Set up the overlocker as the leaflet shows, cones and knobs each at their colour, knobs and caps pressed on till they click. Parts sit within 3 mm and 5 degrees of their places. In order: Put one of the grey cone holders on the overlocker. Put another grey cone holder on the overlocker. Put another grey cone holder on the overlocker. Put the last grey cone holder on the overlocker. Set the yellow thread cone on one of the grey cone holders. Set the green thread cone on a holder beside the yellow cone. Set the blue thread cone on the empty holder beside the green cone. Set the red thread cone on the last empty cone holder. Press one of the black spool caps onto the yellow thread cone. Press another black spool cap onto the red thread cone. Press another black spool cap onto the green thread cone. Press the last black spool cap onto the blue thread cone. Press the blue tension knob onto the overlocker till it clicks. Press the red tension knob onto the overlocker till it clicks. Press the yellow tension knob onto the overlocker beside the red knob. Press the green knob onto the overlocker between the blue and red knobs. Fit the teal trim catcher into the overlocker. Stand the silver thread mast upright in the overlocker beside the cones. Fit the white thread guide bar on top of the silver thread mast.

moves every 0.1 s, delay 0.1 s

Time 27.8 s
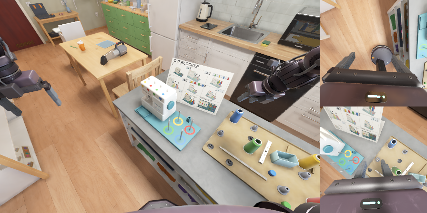C549 R591603354495591540600507497042e624548259 L390585326500600496592501538110e387501254 E494548

R498498501500494496500
R499498500500497498500
hold
hold
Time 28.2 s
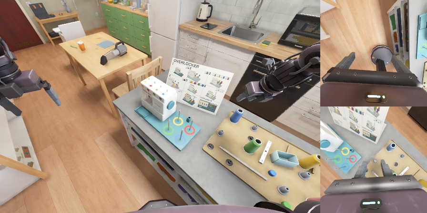C549 R591603355497591540600500506042e624547261 L390585326500600496592501538110e388501254 E494548

hold
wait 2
R498499499
hold
hold
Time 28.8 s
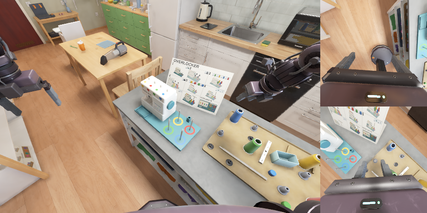C549 R590603355497591540600500506042e624547261 L390585326500600496592501538110e387501254 E494548

R500499498
hold
R500504499
R499514499500498500500
R500526499500496500500
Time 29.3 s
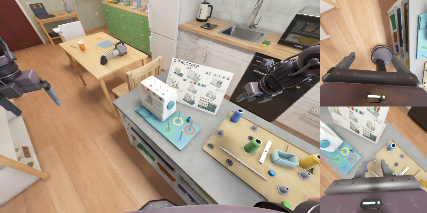C549 R590605355497591540600500506042e624548261 L390585326500600496592501538110e387501254 E494548

R500538499500495500500
R500546498501495500500
R500549498501494500500
R500549498500494500500
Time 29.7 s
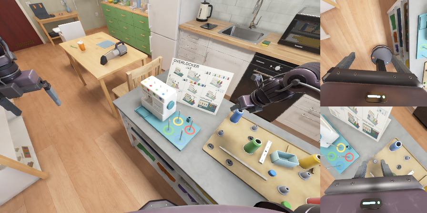C549 R590623355494591540599500514042e624550259 L390585326500600496592501538110e387501254 E494548

R500549499500494500500
R500550499501493500500e496503513 Le502500503
R499550499501493500500
R500546499501494500500
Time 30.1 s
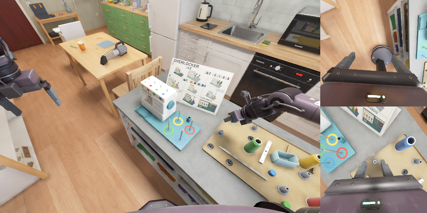C549 R591645355490592539597500524042e623552262 L390585326500600496592501538110e388501254 E494548

R500543498500495500500
R500535499501496500500
R499526498
R499516498501499500500
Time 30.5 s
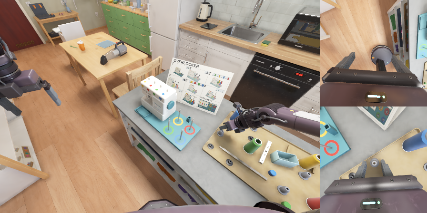C549 R591663354488591538595500531042e621555269 L390585326500600496592501538110e388500254 E494548

R500506499
hold
hold
R499499499
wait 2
R499499500
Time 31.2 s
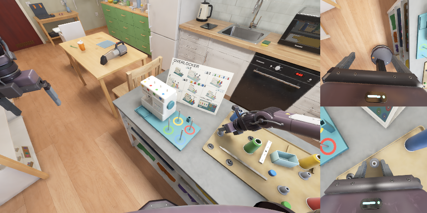C549 R591666355487591539595500531042e620556271 L390585326500600496592501538110e388500254 E494548

hold
hold
hold
R501505498
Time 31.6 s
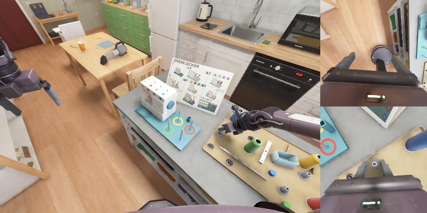C549 R590666355487591539595500531042e620556271 L390585326500600496592501538110e388500254 E494548

R502513497
R502518497
R502519497
R500515498
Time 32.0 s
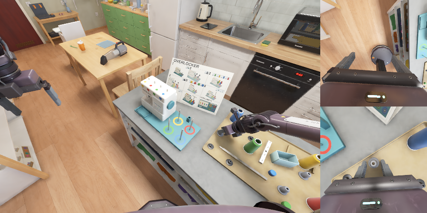C549 R591672354487591539595500531042e619558273 L390585326500600496592501538110e388501254 E494548

R500510498
R499505499
hold
hold
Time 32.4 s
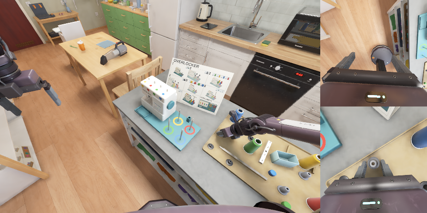C549 R591677354487591539595500531042e618560275 L390585326500600496592501538110e388500254 E494548

R500499498499499500460
R500499499499499500460
R500499499500500500460
hold
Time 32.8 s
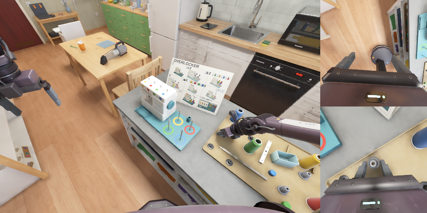C549 R591677354487592538595500532033e618560275 L390585326500600496592501538110e388500254 E494548

R500499499501500499474
Re498498504
R499499499500500500500
hold
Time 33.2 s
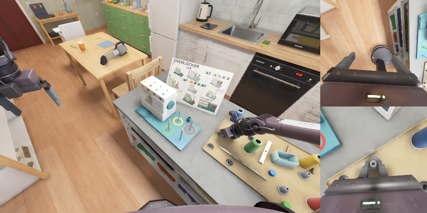C549 R591677354488591539595499532024e618560276 L390585326500600496592501538110e388501254 E494548

hold
R500499499
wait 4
R499488500
R496476503500501500500
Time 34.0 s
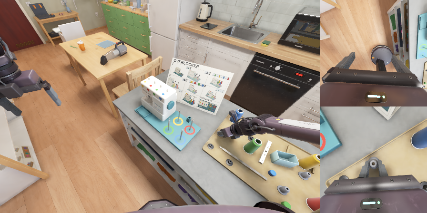C549 R591676354487591538595500532024e617559276 L390585326500600496592501538110e388501254 E494548

R489466512500502500500
R481463521500503500500
R475466530500505500500
R470473535499506500500
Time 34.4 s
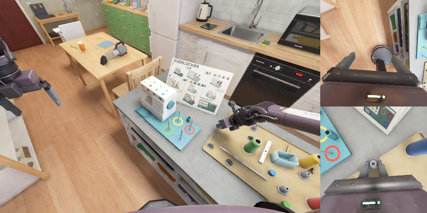C549 R585662361489591539596500528024e618556275 L390585326500600496592501538110e387501254 E494548

R467478536499506500500e476495538
R464481534500506500500
R460480527501506499500
R456480519501506499500
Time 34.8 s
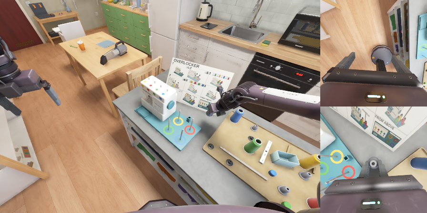C549 R571652377492592539598500519024e609554289 L390584326500600496592501538110e388500253 E494548

R453479511500506500500
R451480503500507500500
R451482495500506500500
R452484489500506500500
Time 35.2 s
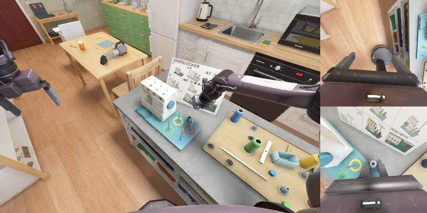C549 R549644381497591540600500509024e599552299 L391584326500600496592501538110e388500253 E494548

R454486488500506500500e473495518 Le502499504
R458490488500505500500e472497517
R469498490500503500500e477501512
R480505493500502500500
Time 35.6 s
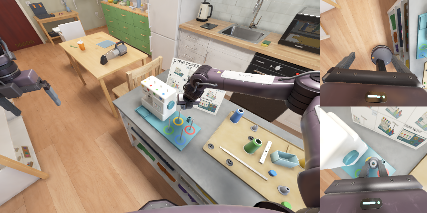C549 R530639377500591541600500501024e589550307 L391585326501600496592501538110e388500253 E494548

R491504497
hold
R502499499500500501500
hold
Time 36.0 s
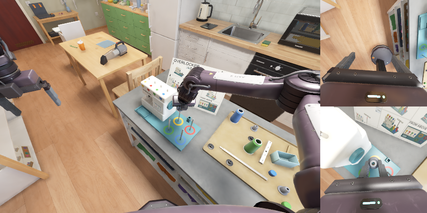C549 R526640376501591541600499500024e585552309 L391585326501600496592501538110e388500253 E494548

R501500498
R501502498
R502504499
R502504499
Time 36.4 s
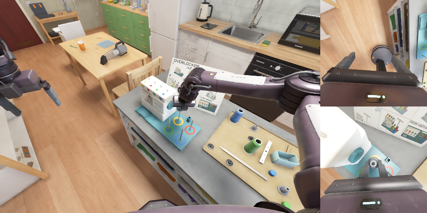C549 R526641376500591541600500500024e585552309 L391585326501600496592501538110e388500253 E494548

R502504499
R502504499
R501505499
R501505499
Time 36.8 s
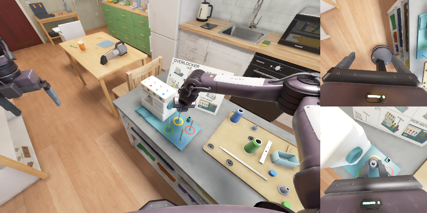C549 R527643376500591541600500500024e585553309 L391585326501600496592501538110e388500253 E494548

R500504499
R500504499
R501504498
R501502498
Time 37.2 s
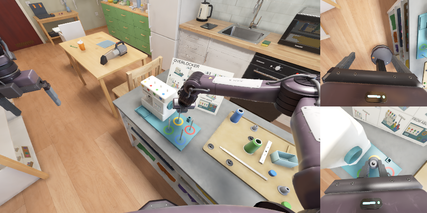C549 R527646376500591540600500500024e585554309 L391585326501600496592501538110e388500253 E494548

R501500499
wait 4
R502499499
hold
R502499498
hold
hold
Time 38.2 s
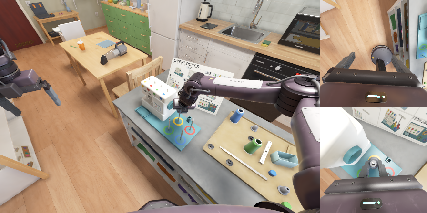C549 R527646375500591541600500500024e585554308 L391585326501600496592501538110e388500253 E494548

R502509498
R502520498
R502528499
R502533499
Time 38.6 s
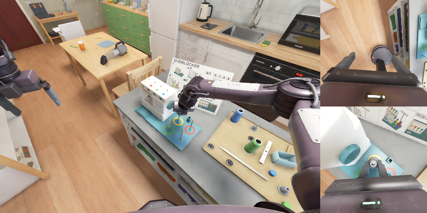C549 R527652376500591541600500500024e585556309 L391585326501600496592501538110e388500253 E494548

R502535498
R502533498
R502527498
R502521498
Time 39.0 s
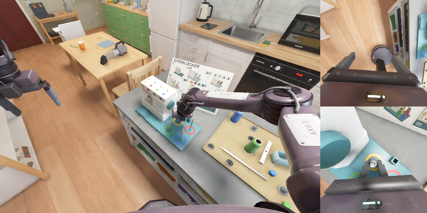C549 R527667375500591541600500500024e581564309 L391585326501600496592501538110e388500253 E494548

R502514498
R502509499500500500511
R502505498
Re496499502
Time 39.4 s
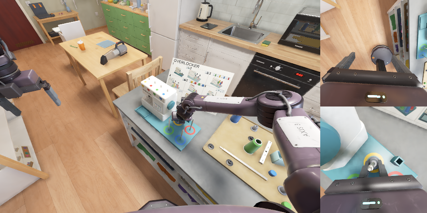C549 R527672375500591541600500500024e579568309 L391585326501600496592501538110e388500253 E494548

hold
R501499499
hold
hold
hold
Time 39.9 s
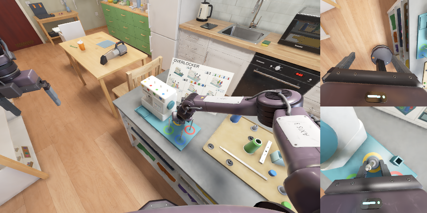C549 R527672375500591541600500500035e579567310 L391584326501600496592501538110e388500253 E494548

hold
R501488499
R501475499
R501463499
R501456498
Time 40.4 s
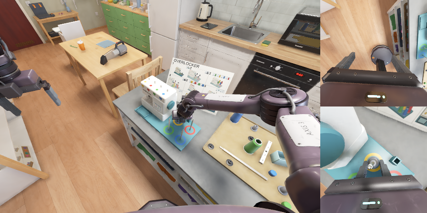C549 R527667375500591541600500500035e581564309 L391585326501600496592501538110e388500253 E494548

R501450499500501500500
R503448498500501499507
R509448492500503499500e511476496
R517452486499506500500e515476492
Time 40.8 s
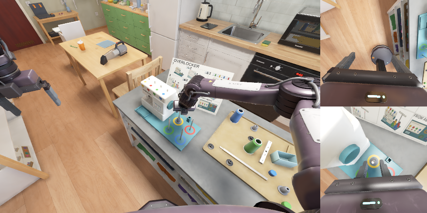C549 R528646375500591541600500499035e586555308 L391585326501600496592501538110e388500253 E494548

R529467477499511500500
R538484469500514500500
R543498465500515500500
R544507464500516500500
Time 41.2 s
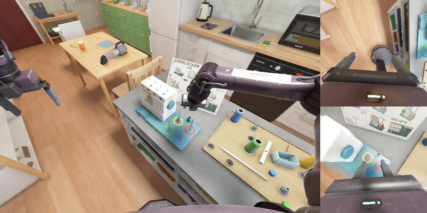C549 R539631366506591541599500484042e597548302 L391585326501600496592501538110e388500253 E494548

R544511464499517500500
R543510464499516500500
R543510463500516500500
R543510463500516500500
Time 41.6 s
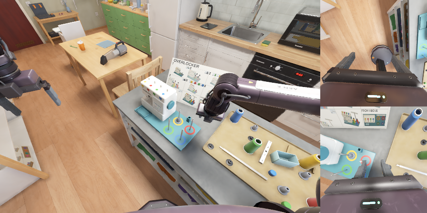C549 R558635350516591537592500461042e609550290 L391584326501600496592501538110e388500253 E494548

R543509464500516500500
R543509464499516499500
R542510464499516499500
R541510464500516500500
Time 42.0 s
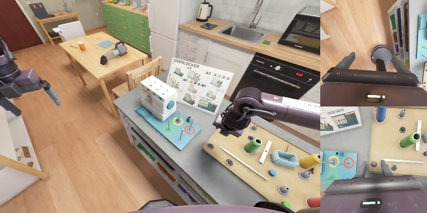C549 R577639334525591532579500439042e619552275 L390584326501600496592501538110e388500254 E494548

R542509464500516500500
R542509463500515500500
R542509463500515500500
R541509463500516500500
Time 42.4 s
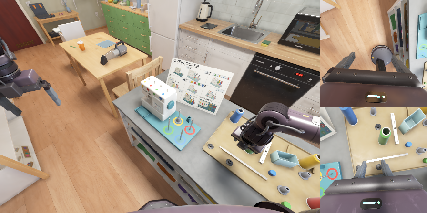C549 R595644318532591525562500422042e625553255 L390584326501600496592501538110e388500254 E494548

R541509463500516500500e501500456
R541510464500516499500e498502458
R541509464500516499500e496500461
R541509464500515500500
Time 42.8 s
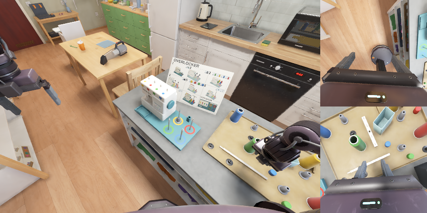C549 R614648302537591517541500409042e626552234 L390584327500600496592501538110e388500254 E494548

R542510462500515500500
R540511464500516500500
R536518466500515500500e494499483
R531524472500512500500e496502492
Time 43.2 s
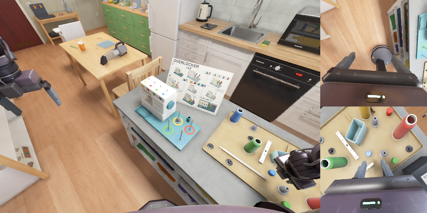C549 R632653286540591507518500402042e622550219 L390585327500600496592501538110e388500255 E494548

R519525482500507500500e502502502
R508521492e502502509
R501512498500501499500
R499503499
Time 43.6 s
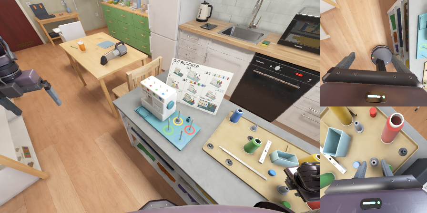C549 R641664278540591502506500400042e622551219 L390585327500600496592501538110e388500255 E494548

hold
hold
hold
hold
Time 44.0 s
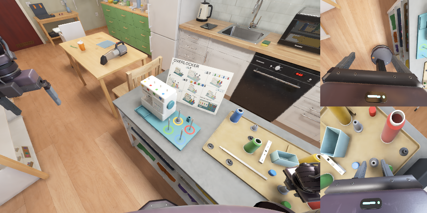C549 R641665278541591502506500400042e623551220 L390584327500600496592501538110e388500255 E494548

R499500500
R498500500
hold
hold
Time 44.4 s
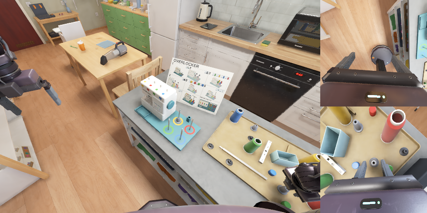C549 R641665278541591502506500400042e623551220 L390584327500600496592501538110e388500255 E494548

hold
R499506499
R499514499e504499516
R500519499e506497524
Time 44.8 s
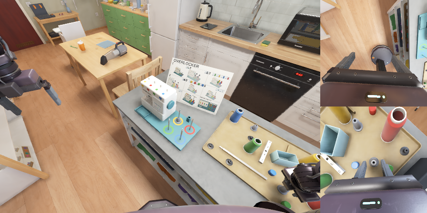C549 R641667278541591502506500400042e623551221 L390584327500600496592501538110e388500255 E494548

R500521499501500501500e506495528
R499517499
R499511499
R499505498
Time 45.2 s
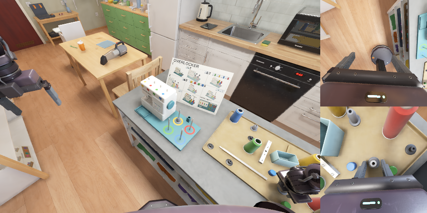C549 R641675278540591502506500400042e625550231 L390584327500600496592501538110e388500254 E494548

R499501498
hold
R500499499500500500460
R500499500500500500460
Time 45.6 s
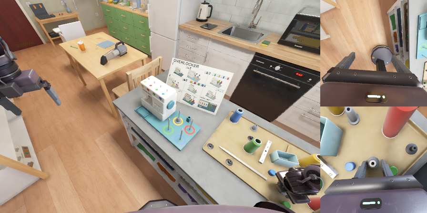C549 R641676278540591502506500400042e625550233 L390584327500600496592501538110e388500255 E494548

R499499500500500500460
R499499499
hold
R500499499500500500470
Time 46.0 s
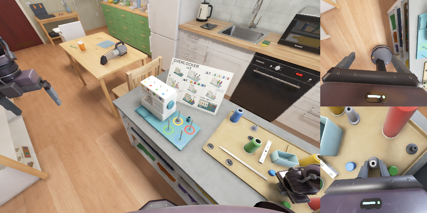C549 R641676278540591502506500400025e625550233 L390584327500600496592501538110e388500255 E494548

hold
hold
hold
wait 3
R499489499e499495496
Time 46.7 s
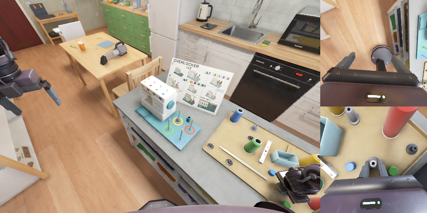C549 R641676278540592502506500400024e625550233 L390584327500600496592501538110e388500255 E494548

R497476500500499500500e498489488
R493464503500497500500
R489457508500494499500
R481460515500490499500
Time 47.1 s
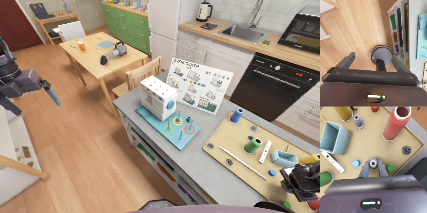C549 R639664280540592504509500400024e624546226 L390584327500600496592501538110e388500254 E494548

R473467522500486500500
R468478527500483500500
R465488530500482500500e504507514
R464493530500482500500e505510519
